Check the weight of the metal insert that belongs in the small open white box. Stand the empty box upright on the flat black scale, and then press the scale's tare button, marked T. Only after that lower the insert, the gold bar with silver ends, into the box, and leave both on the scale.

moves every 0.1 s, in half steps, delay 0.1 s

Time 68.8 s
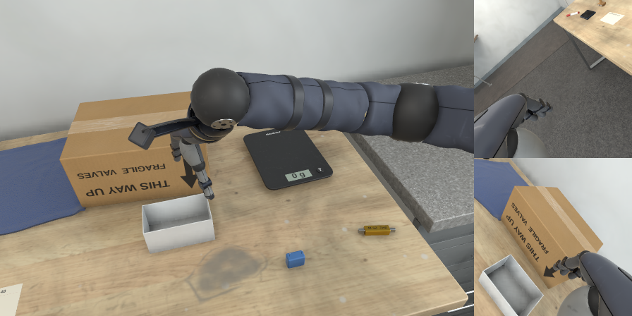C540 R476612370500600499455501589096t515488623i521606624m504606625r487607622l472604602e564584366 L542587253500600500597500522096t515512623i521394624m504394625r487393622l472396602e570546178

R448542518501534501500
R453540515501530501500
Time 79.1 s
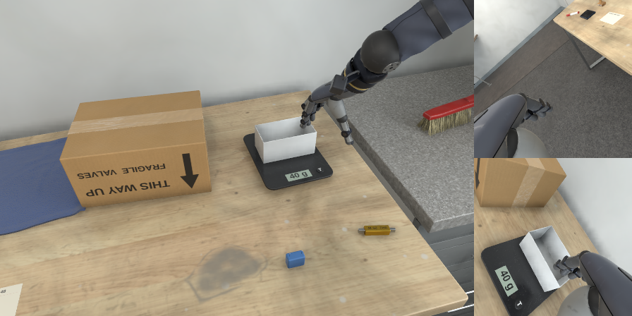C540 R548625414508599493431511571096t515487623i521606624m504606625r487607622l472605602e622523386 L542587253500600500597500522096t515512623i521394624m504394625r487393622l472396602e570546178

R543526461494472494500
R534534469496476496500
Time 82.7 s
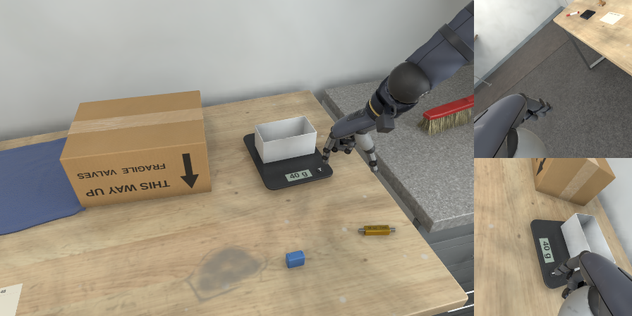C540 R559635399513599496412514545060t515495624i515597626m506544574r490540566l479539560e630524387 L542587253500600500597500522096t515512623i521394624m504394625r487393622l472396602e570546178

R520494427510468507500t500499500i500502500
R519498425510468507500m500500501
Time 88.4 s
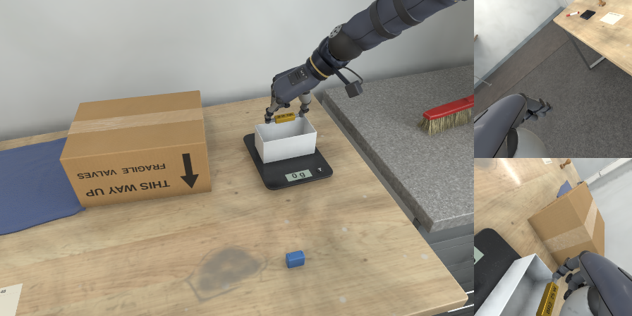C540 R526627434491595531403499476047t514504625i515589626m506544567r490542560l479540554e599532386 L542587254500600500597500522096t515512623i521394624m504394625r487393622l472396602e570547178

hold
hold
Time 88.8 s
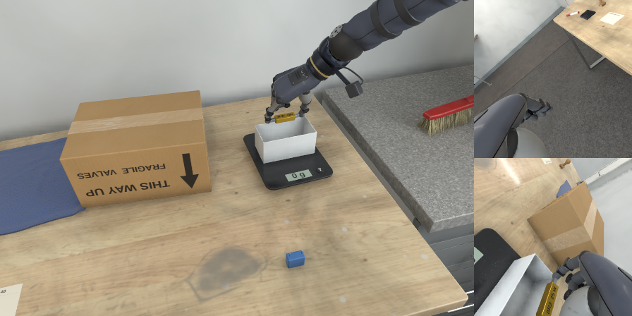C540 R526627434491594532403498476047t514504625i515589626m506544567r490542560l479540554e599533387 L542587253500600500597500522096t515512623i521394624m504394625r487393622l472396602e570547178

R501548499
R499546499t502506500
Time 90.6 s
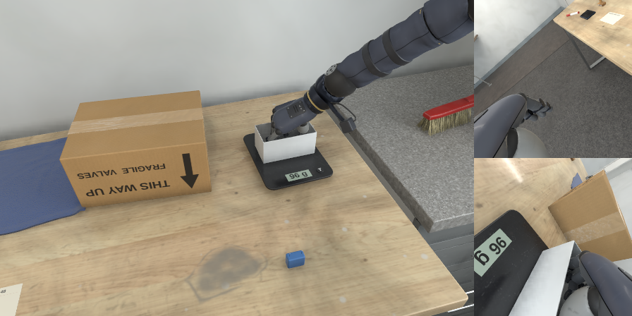C540 R526648434491594532403499476050t515502624i515591626m506544567r490542560l479540554e599549391 L542587253500600500597500522096t515512623i521394624m504394625r487393622l472396602e570547178

hold
hold
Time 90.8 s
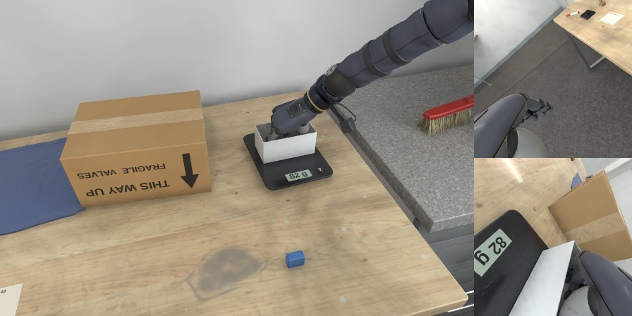C540 R526648434491594532403499476053t515500624i515593626m506544567r490542560l479540554e599549391 L542587253500600500597500522096t515512623i521394624m504394625r487393622l472396602e570547178

hold
hold
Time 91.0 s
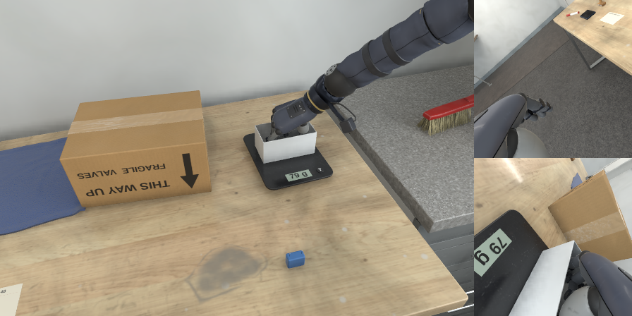C540 R526648434491594532403498476054t515500624i515594626m506544567r490542560l479540554e599549391 L542587253500600500597500522096t515512623i521394624m504394625r487393622l472396602e570547178

R500476500
R500452500
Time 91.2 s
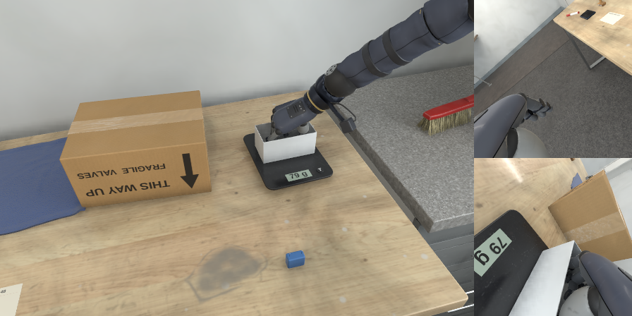C540 R526646434491594532403499476054t515500624i515594626m506544567r490542560l479540554e599547391 L542587253500600500597500522096t515512623i521394624m504394625r487393622l472396602e570547178

R500438500t500499500m500500502r500500502l500500501
R503438497m500500505r500498503l500500502
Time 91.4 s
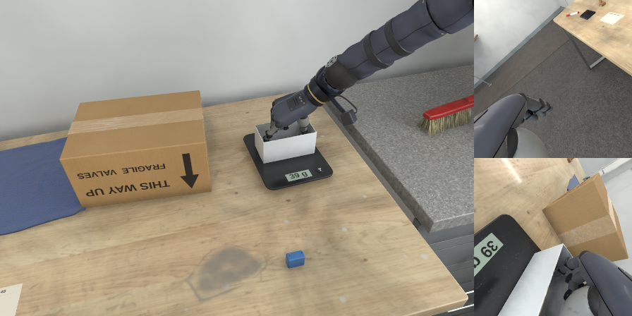C540 R526640434491594532403498476054t515499624i515594626m506544567r490542560l479540555e599542390 L542587253500600500597500522096t515512623i521394624m504394625r487393622l472396602e570547178

R501436499i500501500m500500505r500499505l500500503
R500438500m500500504r500499503
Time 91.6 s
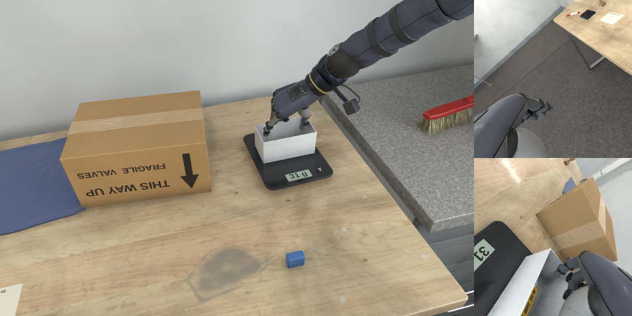C540 R527633434491594532403498476055t515499624i515594626m506543571r490540563l479540557e600536388 L542587253500600500597500522096t515512623i521394624m504394625r487393622l472396602e570547178

R500432500m500500503r500500502l500500502
R504428496r500500502l500499501
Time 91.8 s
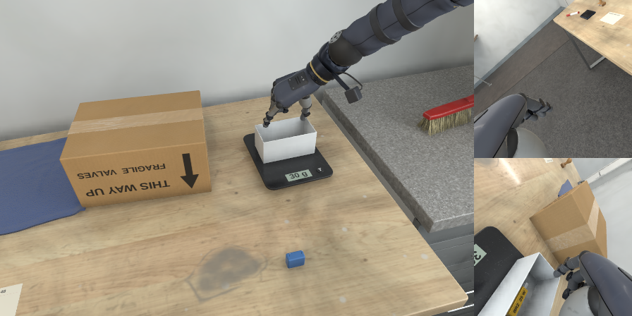C540 R526628434491594532403498476055t515499624i515594626m506543573r490540564l479540558e599534387 L542587253500600500597500522096t515512623i521394624m504394625r487393622l472396602e570547178

R517426478
R531432458499500499500l500499501
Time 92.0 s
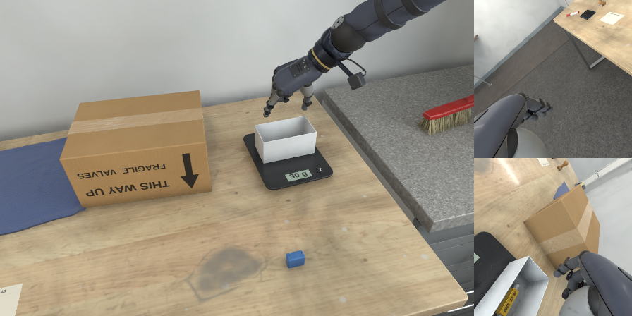C540 R528618432491594532403498476055t515499624i515594626m506543574r490540566l479540558e601524383 L542587254500600500597500522096t515512623i521394624m504394625r487393622l472396602e570547178

R540440452500500497500
R539452454
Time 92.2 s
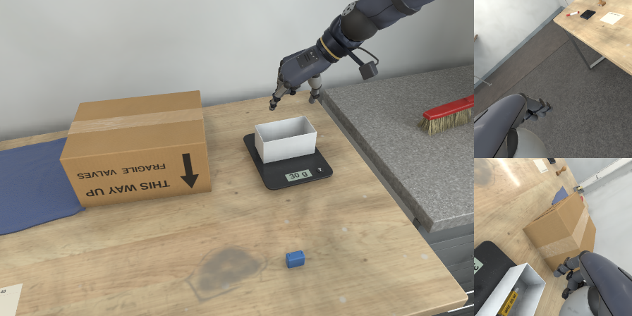C540 R532611427491594532403499476055t515499624i515594626m506543574r490540566l478539559e605516380 L542587253500600500597500522096t515512623i521394624m504394625r487393622l472396602e570547178

R531464461
R524474471
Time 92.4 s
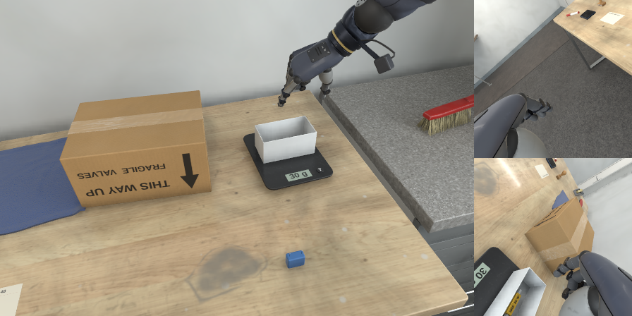C540 R536607422491594532403499476055t515499624i515594626m506543574r490540566l478539559e609511377 L542587253500600500597500522096t515512623i521394624m504394625r487393622l472396602e570547178

R514486483
hold
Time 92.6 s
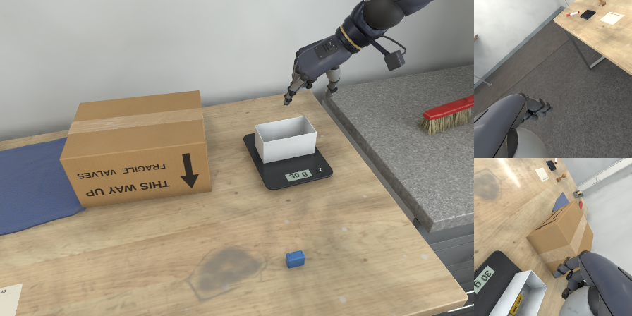C540 R537606421492594532403499476055t515499624i515594626m506543574r490540566l478539559e610509376 L542587253500600500597500522096t515512623i521394624m504394625r487393622l472396602e570547178

hold
hold
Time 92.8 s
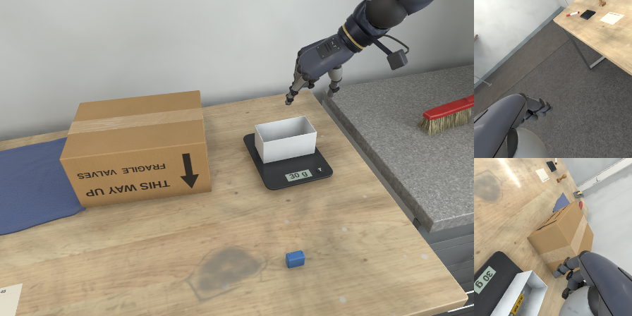C540 R538605420492594532403499476055t515499624i515594626m506543574r490540566l478539559e611508375 L542587253500600500597500522096t515512623i521394624m504394625r487393622l472396602e570547178

hold
hold
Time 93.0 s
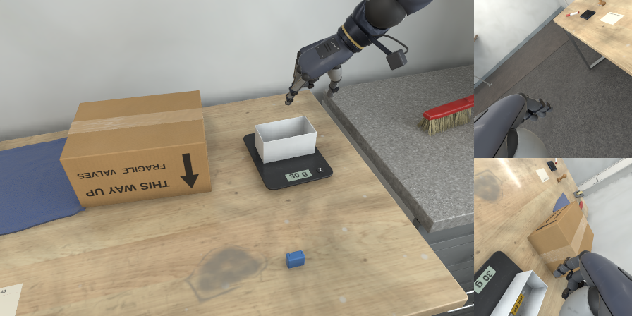C540 R537606420492595532403500476055t515499624i515594626m506543574r490540566l478539559e610508375 L542587253500600500597500522096t515512623i521394624m504394625r487393622l472396602e570547178

hold
hold
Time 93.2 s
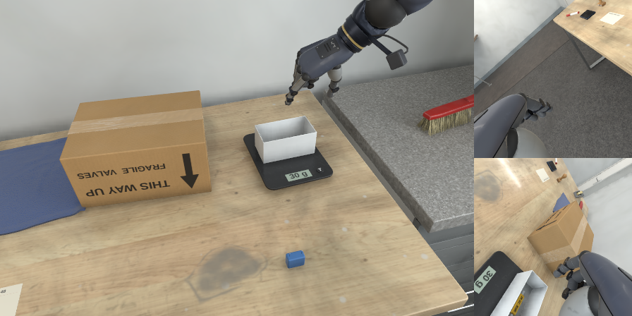C540 R538606420492595532403500476055t515499624i515594626m506543574r490540566l478539559e610508375 L542587253500600500597500522096t515512623i521394624m504394625r487393622l472396602e570547178

hold
hold
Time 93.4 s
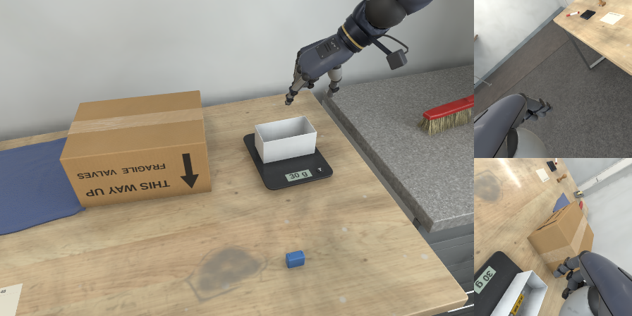C540 R538606420492595532403500476055t515499624i515594626m506543574r490540566l478539559e610508375 L542587253500600500597500522096t515512623i521394624m504394625r487393622l472396602e570547178

hold
hold
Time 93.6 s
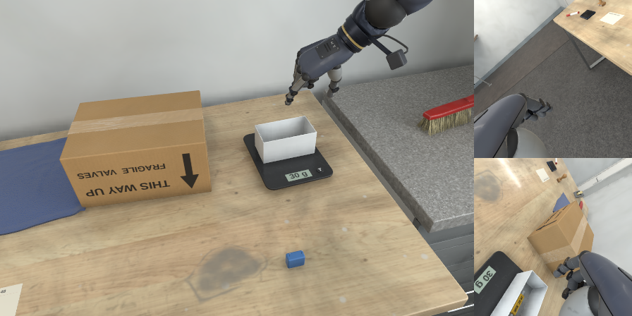C540 R537606420492595532403500476055t515499624i515594626m506543574r490540566l478539559e610508375 L542587253500600500597500522096t515512623i521394624m504394625r487393622l472396602e570547178

done
